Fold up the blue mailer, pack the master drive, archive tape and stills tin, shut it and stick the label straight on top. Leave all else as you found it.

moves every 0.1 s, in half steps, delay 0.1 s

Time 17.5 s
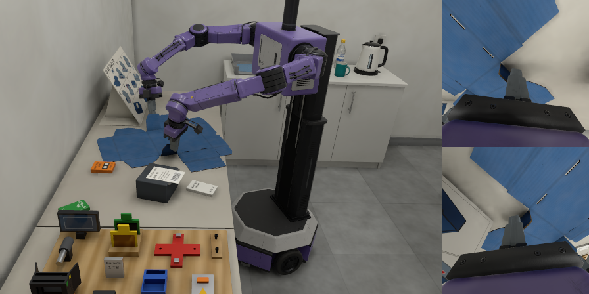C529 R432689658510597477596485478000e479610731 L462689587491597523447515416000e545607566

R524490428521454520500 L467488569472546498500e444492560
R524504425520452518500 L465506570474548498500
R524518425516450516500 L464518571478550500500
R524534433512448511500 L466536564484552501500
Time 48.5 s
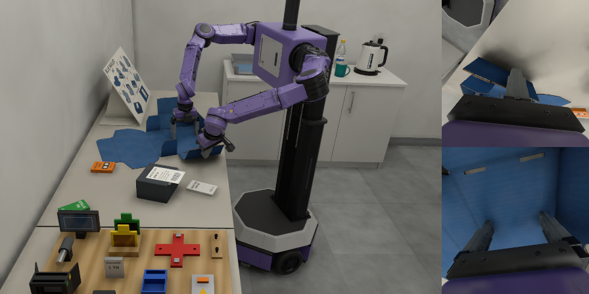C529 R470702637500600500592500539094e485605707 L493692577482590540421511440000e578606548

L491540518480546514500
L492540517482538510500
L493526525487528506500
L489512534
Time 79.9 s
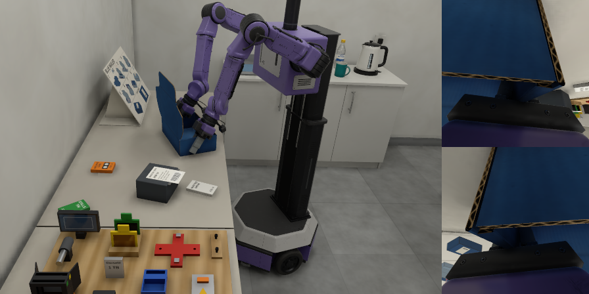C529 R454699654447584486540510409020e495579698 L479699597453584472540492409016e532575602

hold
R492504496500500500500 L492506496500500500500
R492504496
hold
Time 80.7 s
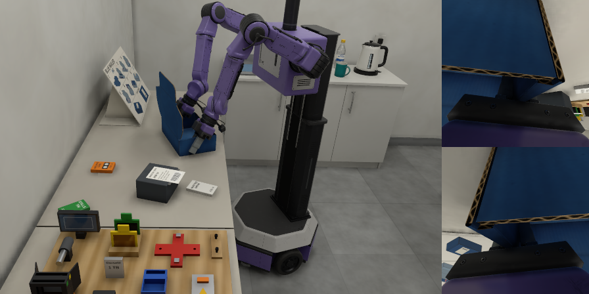C529 R454699653448584486540510409020e496578698 L479699597454585474541494409015e532574601

hold
hold
R500500500500500500500 L500500500500500500500
hold
hold
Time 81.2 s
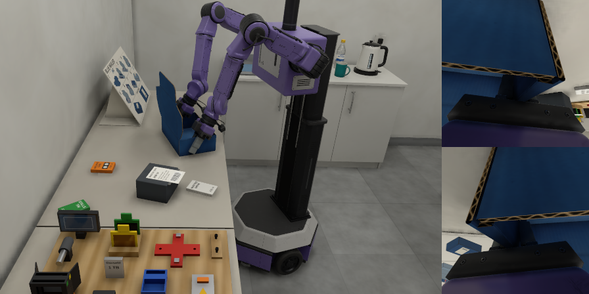C529 R454699653449585487540510409020e496578698 L478699597454585475541495409015e533574600

hold
R500502500500500500520 L502504499497500499525
R498508501498500504500 L501518494491500501500
R498514501497498507500 L503532491485502503500
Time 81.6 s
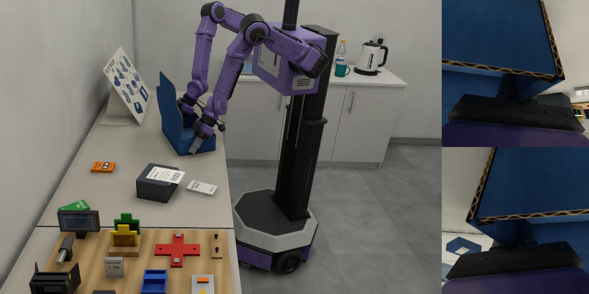C529 R454699653449585486540510409037e496578698 L479699597454585475541495409033e533574600

R500516500497498507500 L500536490485502503500
hold
R499516498 L501534494
R499510498499500503500 L499526496
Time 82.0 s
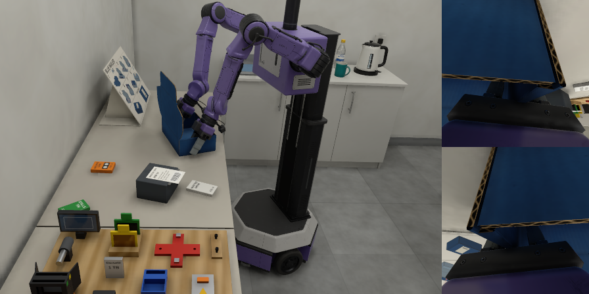C529 R454699654447583485541510409040e495579698 L479699596454584471540490409040e531575603

R500490500503500501500 L500502500495500503500
R501466502508502497500 L501474502494500499500
R505440507514502488500e524446510 L506450501496498491500
R508420509519504482500e518440529 L510428500498496482500e528432576
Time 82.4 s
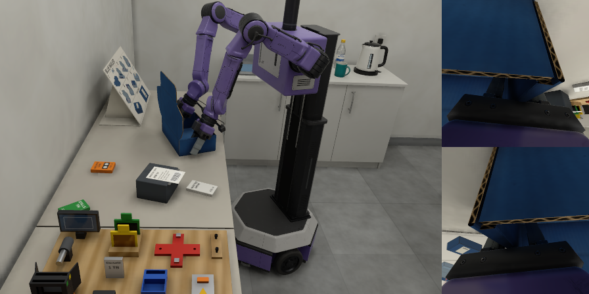C529 R454698654448585488540512409040e498576698 L479699596457585471540489409040e532572606

R515418514519504475500 L516416501502496474500e538428552
R519424514517504472500 L518418505505494472500e545438488
R517434515514504471500 L516426506510496472500e549452430
R515448511512504475500 L516440506514496474500
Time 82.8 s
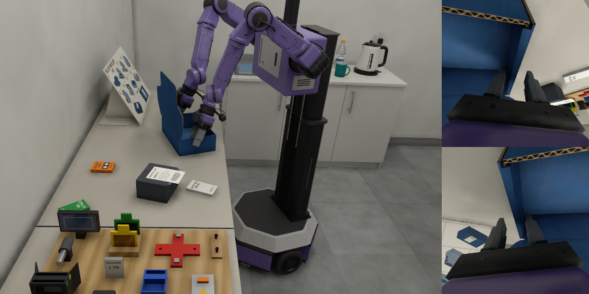C529 R456685656458591497540516410040e497569706 L482687596468590469541484410040e538562609

R509458520509502482500 L517452500511498478500
R501468543505502489500 L519466492509504484500
R491472572 L517480476506510491500
R477476601 L519488446507522493500
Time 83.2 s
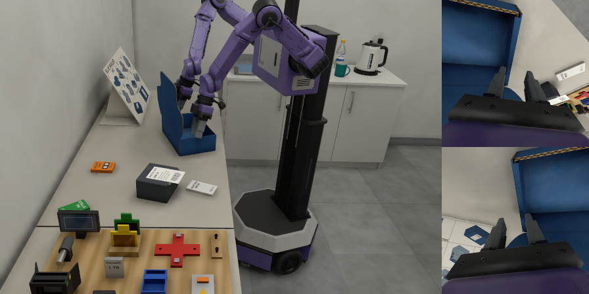C529 R457679660467594502540516410040e496565714 L484680596479594474539484409040e544560597

R471478607e499472588 L520494416507532493500
R478486581 L521500389509540492500
R488492547 L517506372509544492500e579552354
L513514363510544490500e581570357
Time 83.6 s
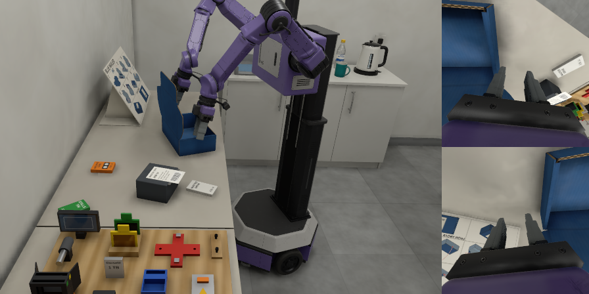C529 R454675674467595501540515410040e496562725 L487678584479596482524487404040e553563580

L507522362510546490500e578586369
L504528361510546490500e570596389
L506532363509548492500e559600409
L508532363509548492500e550598427
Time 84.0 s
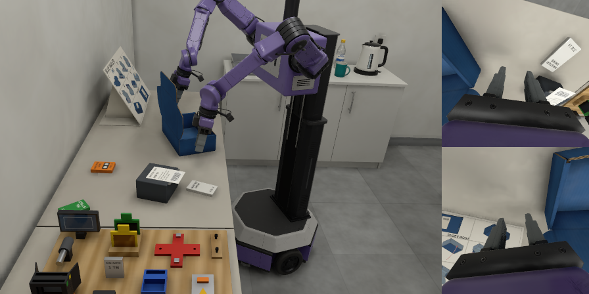C529 R453675675467594502540516410040e496562726 L487681564481598492500492400040e564576561

L515532366509548492500e536594444
L524532365509548492500e531586457
L530528378509544492500e523574470
L525520413
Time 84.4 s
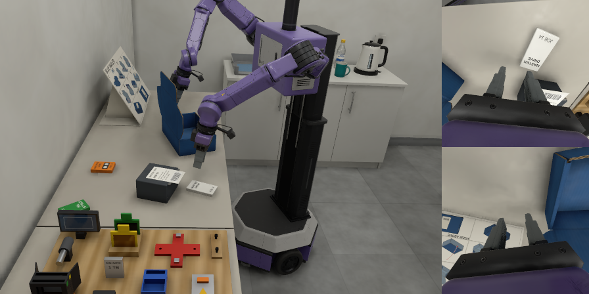C529 R453675675467594502540516410040e496562726 L489686544485599501475498403040e569590553

hold
L505502482
hold
hold
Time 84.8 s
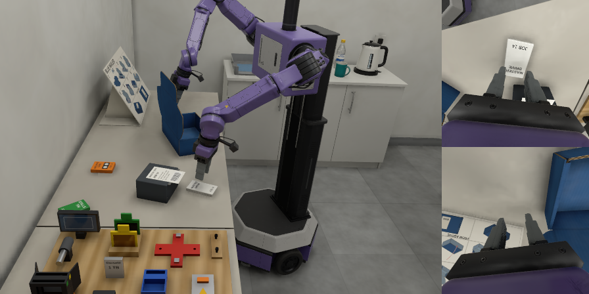C529 R453675675467594502540516410040e496562726 L492688535487599505465500406040e570593552

hold
hold
hold
R501498502 L502498503
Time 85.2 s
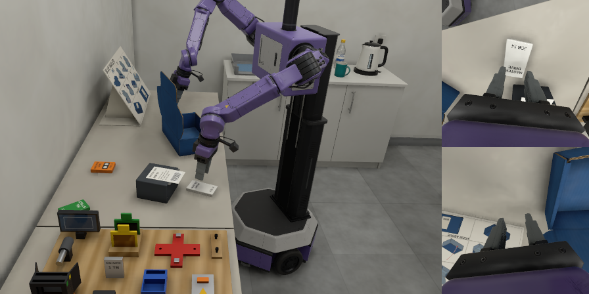C529 R453675675467594502540516410040e496562726 L492688535487599505465500406040e570593552

L505496504
R502498503 L505496504
hold
hold
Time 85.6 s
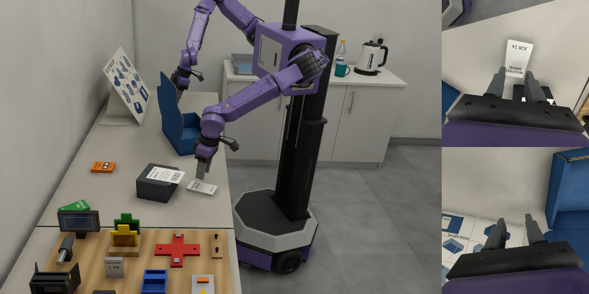C529 R453675676467594502540516410040e496561726 L492687535487599505465500406040e571592552

hold
L501504502500502500540
L502530499500502500540
L503558498500502500525
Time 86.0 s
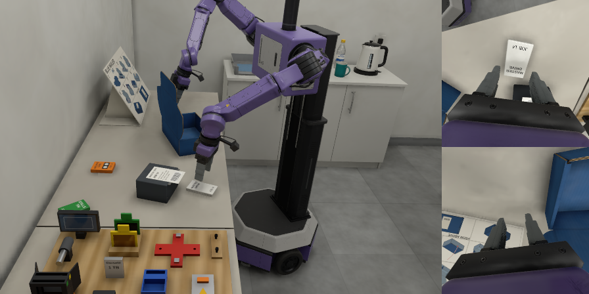C529 R453675676467594502540516410040e496561726 L493688536487599505465500406080e571593552

L504572495
L504572495
L502558496
L501544497
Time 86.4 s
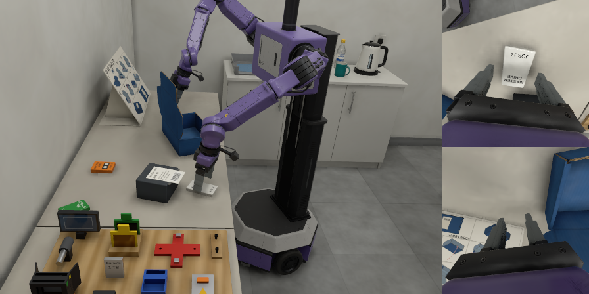C529 R453675676467594502540516410040e496561726 L493699535487599505465500407086e567598552

L500526500
hold
hold
hold
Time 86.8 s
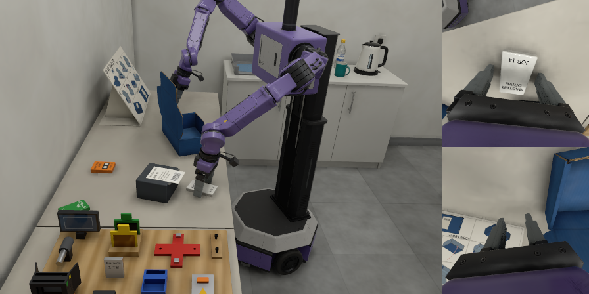C529 R453675676467594502540516410040e496561726 L493702535487599505465500407086e566599553

hold
L500500500500500500464
hold
hold
hold
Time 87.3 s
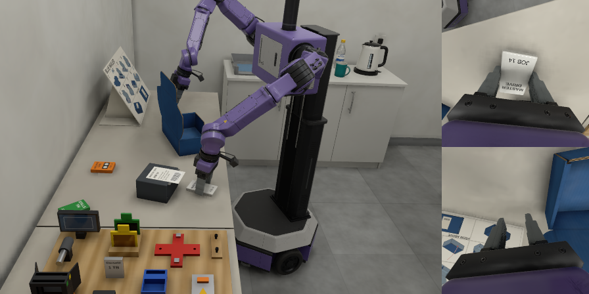C529 R454675676467594502540516410040e496561726 L493702535487599505465500407058e566599553

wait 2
L500488500500500500490
L500468500
L502452513
L504450534
L508450565e527460496
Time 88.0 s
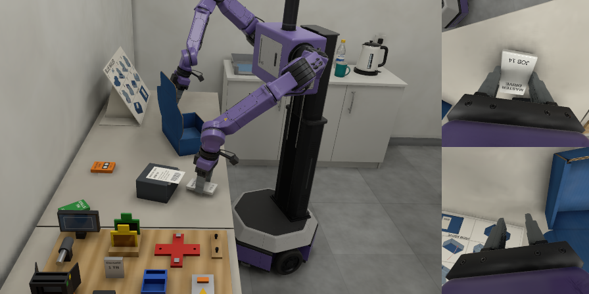C529 R453675675467595502540516410040e496561726 L493698535486599505465500406057e568596552

L512450599
L514448624502498499500
L518446640502492499500
L516444647502484499500
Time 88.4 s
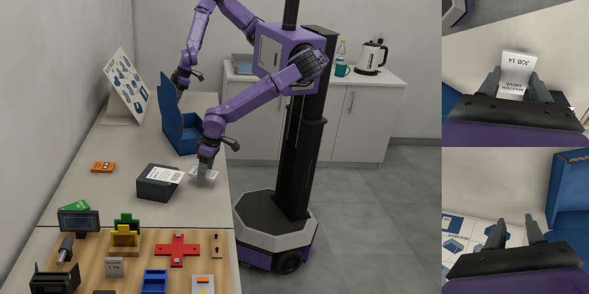C529 R453675676467595502540516410040e496561726 L495690549486599505465500406057e572588553

L514444651500474500500e489422534
L508446650500468500500e474420544
L501448650500462500500e459420557
L492452651502460499500e445420572
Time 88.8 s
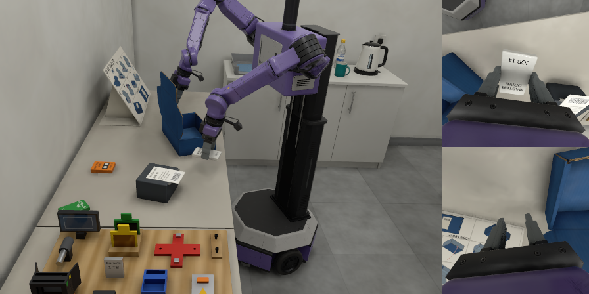C529 R454675676467594502540516410040e496561726 L496682571486599503477499403057e569575559

L482456651502458499500e432426585
L471460648502458499500e424434598
L458466648502458499500e420446606
L447472645500458500500e416460611
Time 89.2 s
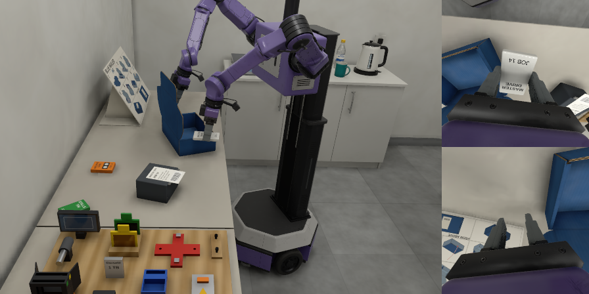C529 R453675676467594502540516410040e496561726 L493675594486599500499500400057e558565573

L436478643500458500500
L425484638501460502500
L417490634501462502500
L410494630501462502500e423524611
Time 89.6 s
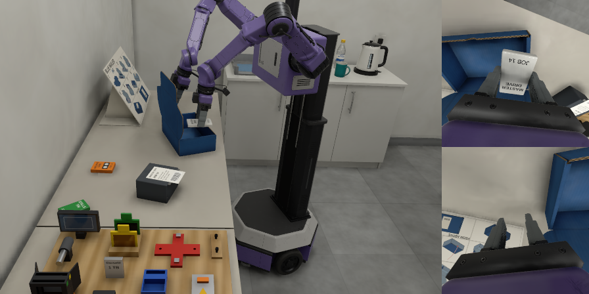C529 R453675676467594502540516410040e496561726 L484672615487599496520499402057e545562590

L404498626501464502500
L405502616501470502500
L414504600501480502500
L433514575
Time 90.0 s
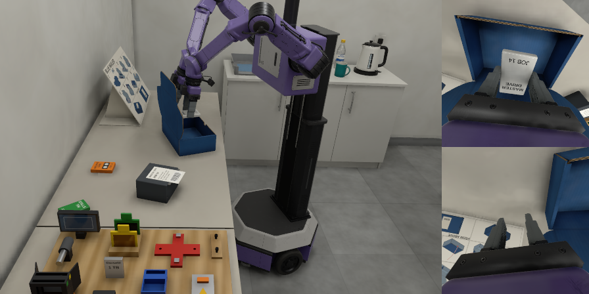C529 R453675676467594502540516410040e496561726 L470672633488599494538499407057e535568606

L457530547
L477536523
L490528507
hold
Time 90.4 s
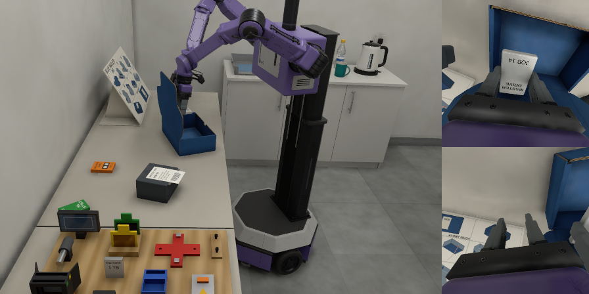C529 R453675676467594502540516410040e496561726 L463676641487599494541500409057e530574612

hold
hold
hold
L500546500e486530500
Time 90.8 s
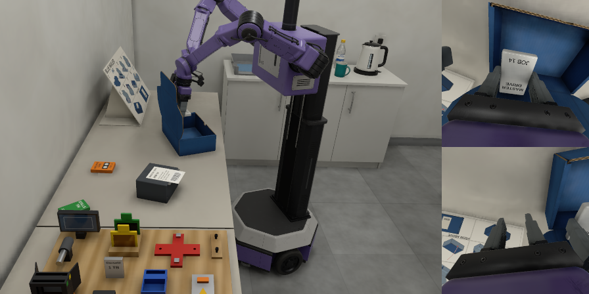C529 R453675676467594502540516410040e496561726 L463677641487599494540500409057e530574612

L500590500
L500624500
L500626500500502500500
L500602500
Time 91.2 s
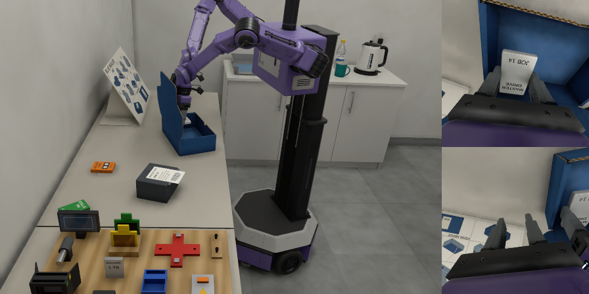C529 R453675676467594502540516410040e496561726 L463689641488599494541500409057e527580613

L501574502
L501542502
hold
hold
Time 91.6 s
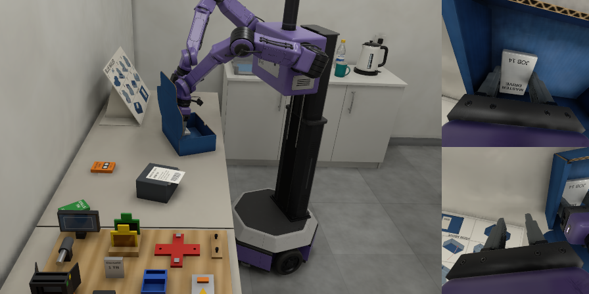C529 R453675676467594502540516410040e496561726 L463701641487599494540500408057e524590615

L500502500
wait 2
R504474502499500498500 L502500499500500500510
R509448503498500497500 L502494499500500500506
R513424505499500496500 L503456501
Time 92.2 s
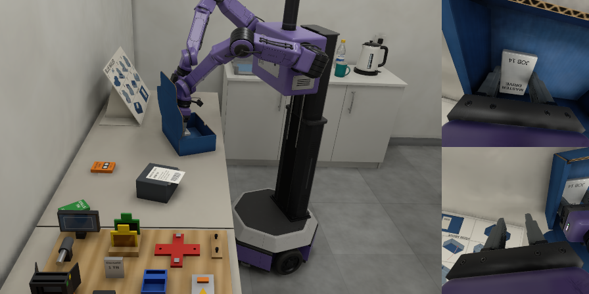C529 R454674676468595502540515410040e497560728 L463701641487599494540500408066e524590615

R517414508499500496500e527468557 L504414502e519442482
R518412509498500494500 L505388504
R518412509498500494500 L507388500
R517412508498500494500 L512412492
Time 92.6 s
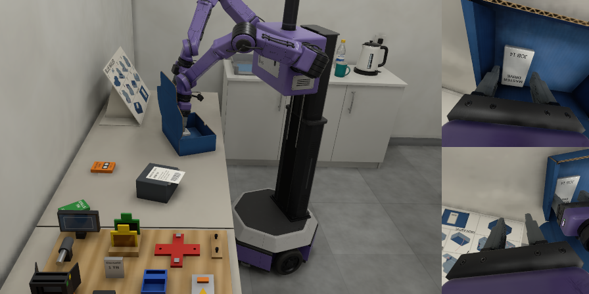C529 R456661677470595501540514409040e501555736 L463690642487599494540500408063e527581613

R517412508498500494500 L517438476
R517412508498502494500e530478547 L532452447
R516412506498502494500e529482546 L547456420
R516412506e527484542 L560452396
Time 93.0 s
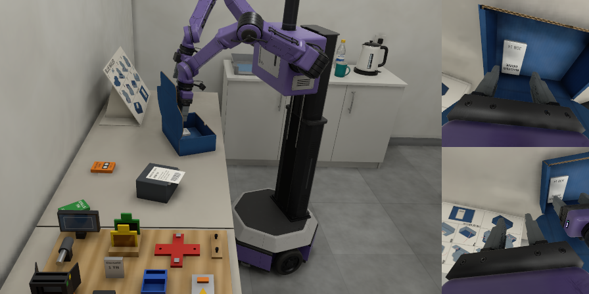C529 R458650678472596500540511409040e505552742 L465680639487599494540500408063e530574610

R516412506498500494500e529484538 L569448385
R517412508e531484535 L571446381
R517414508498500494500e531486532 L572444378
R517414508498500494500e529488528 L572444378
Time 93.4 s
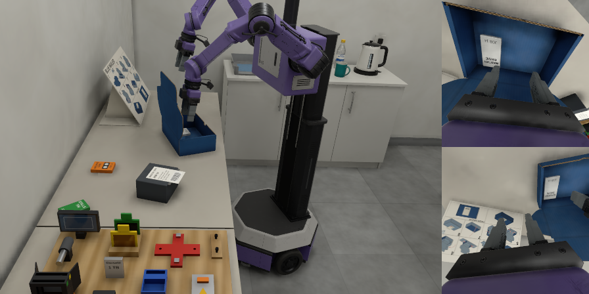C529 R461635679475597499540509409040e510549749 L476672620487599494540500408063e543562595

R517412508498500494500e530488526 L571444377
R516412509498500494500e529488524 L571444377
R517416508e521494524 L569444375
R513438505e511498519 L569446375
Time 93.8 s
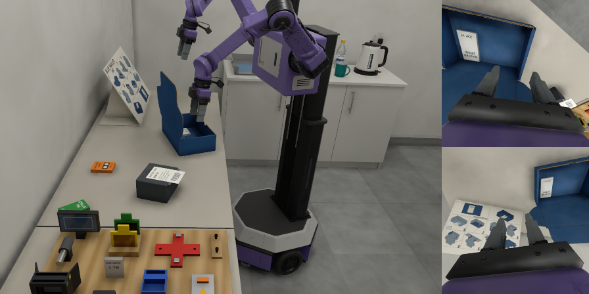C529 R463623680478597498541507409040e514548753 L485664604487599495540500408063e554557585

R507462503 L566450380e608494428
L548464411
hold
L513492477
